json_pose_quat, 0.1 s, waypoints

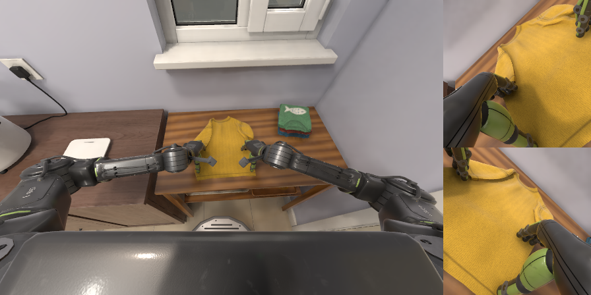R 404 -115 16, -1 7 -100, 96 27 1, 90, tips 16 -4 125, 21 102 126, 4 101 125, -13 101 122, -28 101 104. L 403 92 16, 2 -7 -100, -99 14 -3, 93, tips 16 7 125, 21 -101 126, 4 -101 125, -12 -101 122, -28 -99 105. Base. Head 0 57. Camera 91 0 598, 54 0 -84, 0 -100 0
{"right": {"position": [0.404, -0.115, 0.016], "rotation": [0.022, -0.604, -0.797, -0.024], "gripper": 0.090, "thumb": [0.016, -0.004, 0.125], "index": [0.021, 0.102, 0.126], "middle": [0.004, 0.101, 0.125], "ring": [-0.013, 0.101, 0.122], "little": [-0.028, 0.101, 0.104]}, "left": {"position": [0.403, 0.092, 0.016], "rotation": [0.015, 0.655, -0.755, 0.031], "gripper": 0.093, "thumb": [0.016, 0.007, 0.125], "index": [0.021, -0.101, 0.126], "middle": [0.004, -0.101, 0.125], "ring": [-0.012, -0.101, 0.122], "little": [-0.028, -0.099, 0.105]}, "base": [0.000, 0.000, 0.000], "head": [0.001, 1.002]}

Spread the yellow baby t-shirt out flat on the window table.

{"right": {"position": [0.405, -0.118, 0.014], "rotation": [0.021, -0.607, -0.794, -0.028], "thumb": [0.015, -0.003, 0.125], "index": [0.021, 0.101, 0.126], "middle": [0.004, 0.101, 0.126], "little": [-0.027, 0.101, 0.104]}, "left": {"position": [0.403, 0.097, 0.014], "rotation": [0.014, 0.657, -0.753, 0.032], "gripper": 0.092, "thumb": [0.014, 0.007, 0.125], "middle": [0.004, -0.101, 0.126], "little": [-0.028, -0.101, 0.104]}}
